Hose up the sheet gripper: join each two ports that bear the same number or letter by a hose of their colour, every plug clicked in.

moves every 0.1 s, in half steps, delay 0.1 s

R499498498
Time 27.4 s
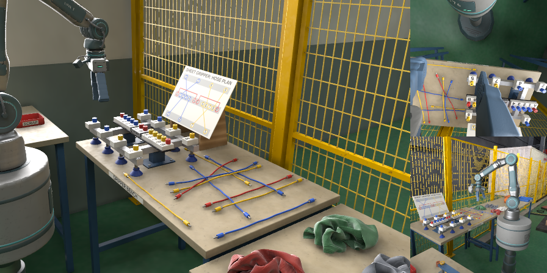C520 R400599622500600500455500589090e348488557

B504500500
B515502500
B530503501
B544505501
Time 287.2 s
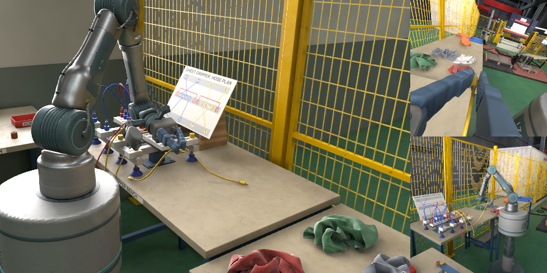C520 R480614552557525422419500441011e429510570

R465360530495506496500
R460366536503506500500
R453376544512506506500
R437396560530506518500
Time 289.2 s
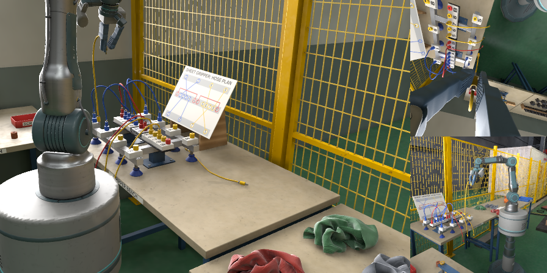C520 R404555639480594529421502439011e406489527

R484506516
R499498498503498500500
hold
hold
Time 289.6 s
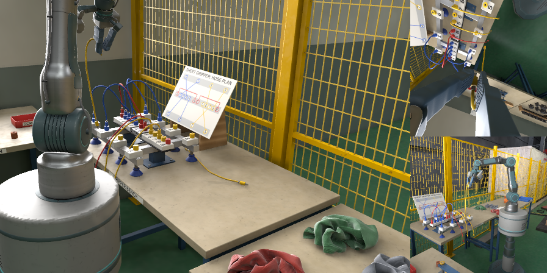C520 R397558647479591535427509433011e405489530

R497498500
hold
hold
hold
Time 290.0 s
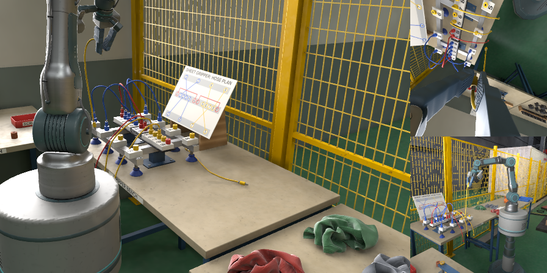C520 R397559647479591535427509432011e405490530

R492538489490500510500
R490580483481500518500
R507614493475502523500
R535612507478502521500
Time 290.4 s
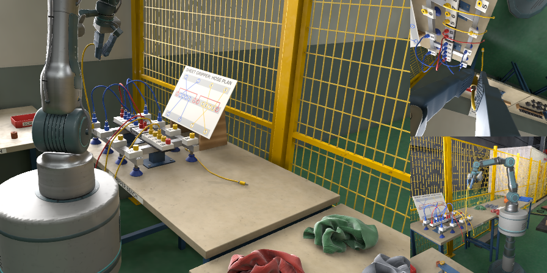C520 R396566646474592529427501432011e406490534

R572588532488502511500
R602556552502502499500
R617532566507502493500
R617528571507500490500
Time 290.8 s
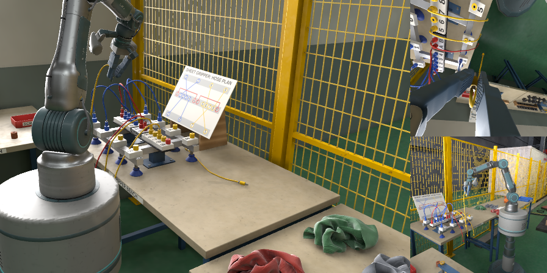C520 R409585652466592521426488433011e413496550

R612532580507496493500
R605540587506494495500
R597546590504494499500
R593552591504494502500
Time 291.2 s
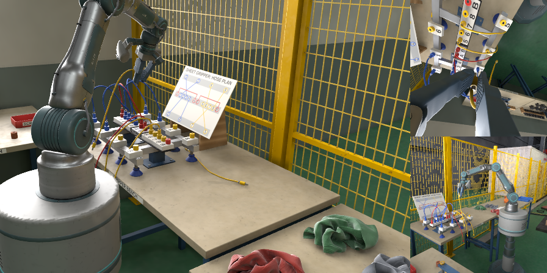C520 R431592669469592523428493431011e423506566

R586562589505494506500
R579572586506496508500
R570586580505500506500
R565596574505504504500
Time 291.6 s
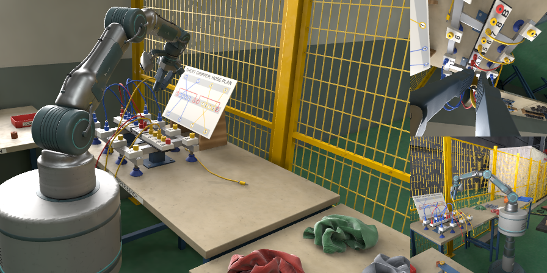C520 R449605687464590522431490428011e436529586

R556610564504506499500
R549614554505508494500
R538606542505508489500
R527586530505508489500
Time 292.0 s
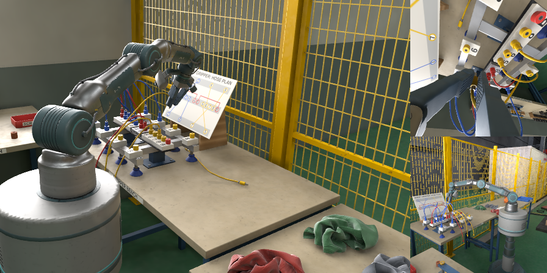C520 R461627701464590525429491430011e445557598

R517560517
R512538506
R507516500
hold
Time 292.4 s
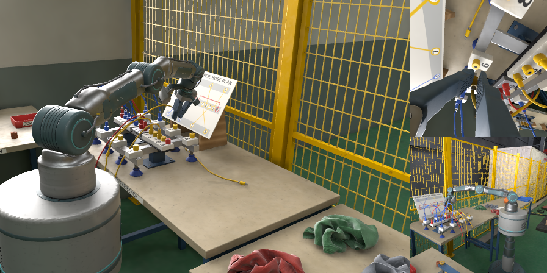C520 R466642706469591527427495432011e447572601

hold
R495496494
hold
R497500492
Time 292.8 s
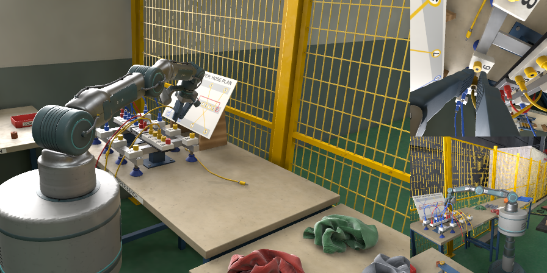C520 R466642706469591528427495432011e447574602

R496504491
R495510489
R494510492
R494510492
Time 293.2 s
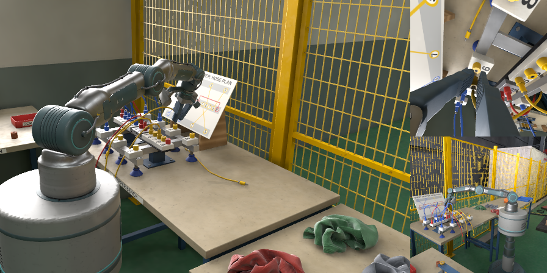C520 R466644706469591527427495432011e447572601

R496508495
R498508494
R498510494
R497510492
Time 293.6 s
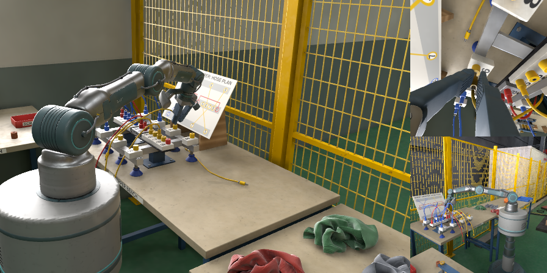C520 R466646706469591528427496432011e447573602

hold
hold
R495510494
R495516494
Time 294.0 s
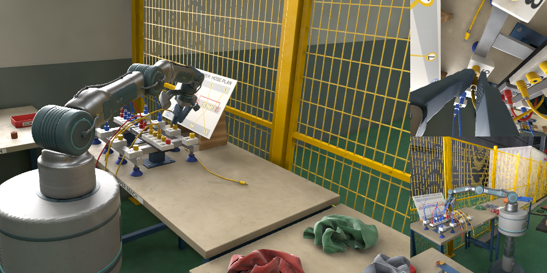C520 R466647706469591528427496432011e447573602

R496522495
R495522494
R496526495
R496530495
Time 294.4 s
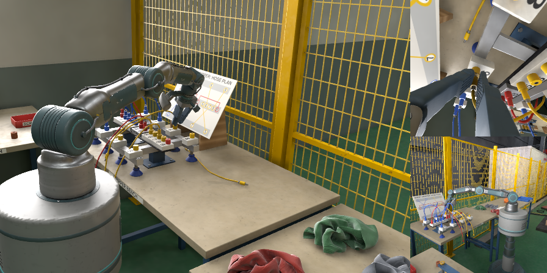C520 R466648706469591529427496432011e447574602

hold
R495522494
hold
R495520494
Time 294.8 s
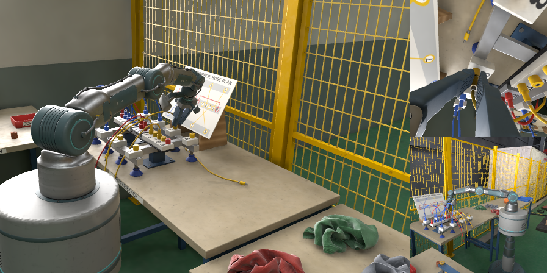C520 R466649706468590529427496432011e448576602

R495512494
R495502494
R495496494
R495492494
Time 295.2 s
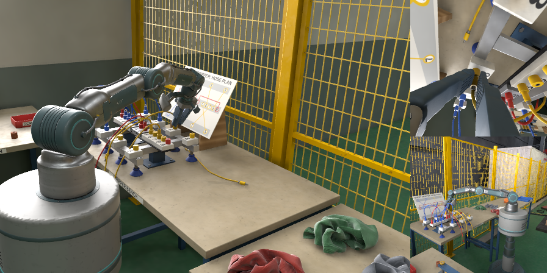C520 R466649706468591528427496432011e447575602

hold
hold
R495492494500500500510
R495492494500500500509
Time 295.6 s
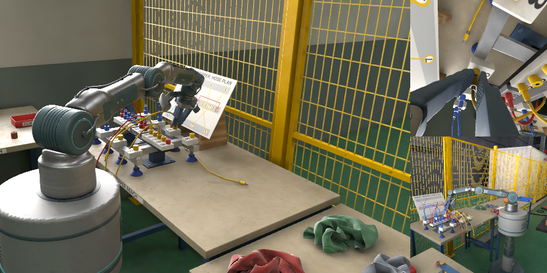C520 R466649706469591528427495432011e447574602

hold
hold
R500496493
hold
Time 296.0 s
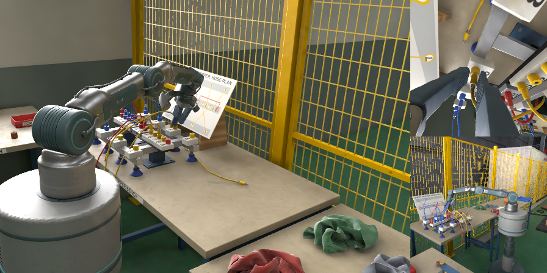C520 R465648706469591527427495432020e447574602

R498496494
R494494492
R498482484500500500504
R512464472
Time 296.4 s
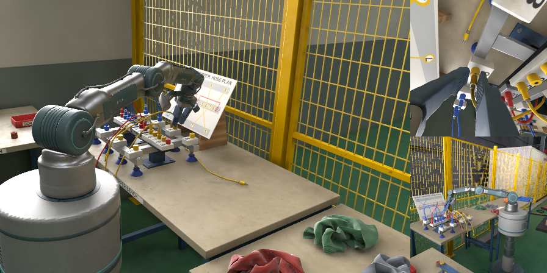C520 R465648706469591527427495432020e447573602

R533444454500496497500
R557430435500488493500
R576428418498480487500
R588438410495472479500
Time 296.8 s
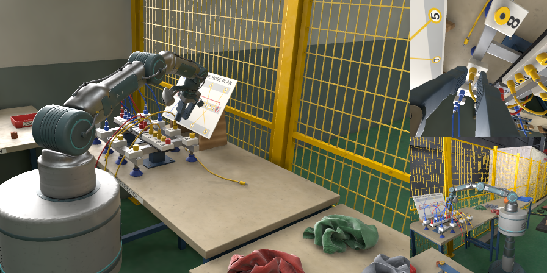C520 R472639698470592527429497430024e449560597

R594448405492466476500
R596454404491462474500
R600456403490460475500
R602456402487460475500
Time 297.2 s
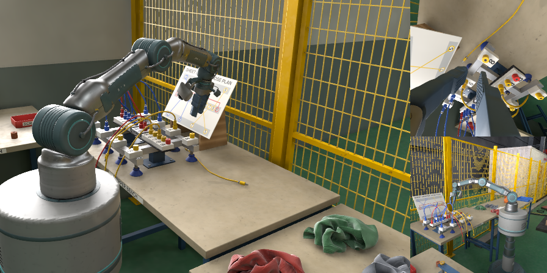C520 R491628681479596518446504416024e455548589

R602458402487460475500
R599460404485460476500
R587464413485466479500
R573468427487472482500
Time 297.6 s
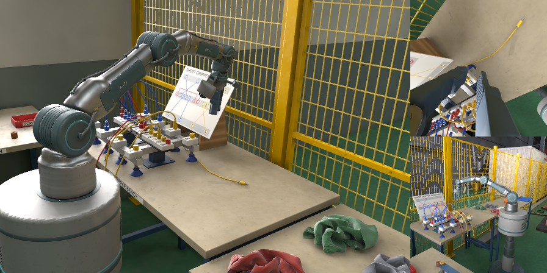C520 R511620662492599507472504404024e460543582

R548480451492482489500
R521490475495492494500
R504496492
hold
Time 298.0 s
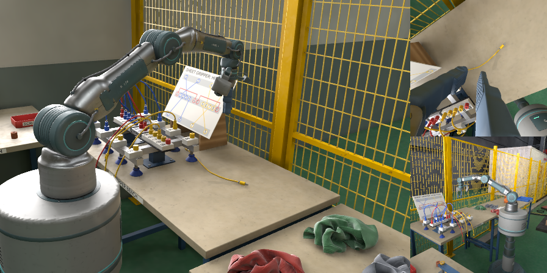C520 R522616653499600501486501401024e462541579

hold
hold
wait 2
R496496495
hold
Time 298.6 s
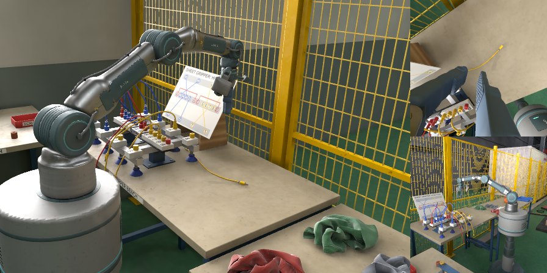C520 R522616652500600500486500401024e462541579

hold
hold
R501518487494508495500
R501542474487518485500
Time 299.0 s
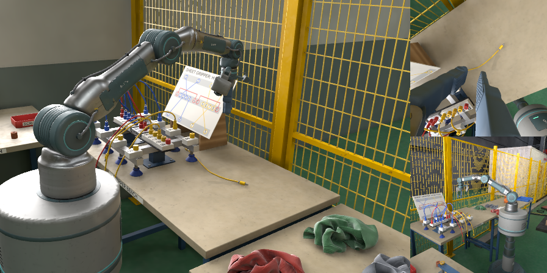C520 R522616652500600500486500401024e462540579

R504570460481530474500
R504586450478534466500
R504600443478534459500
R504604443481528452500
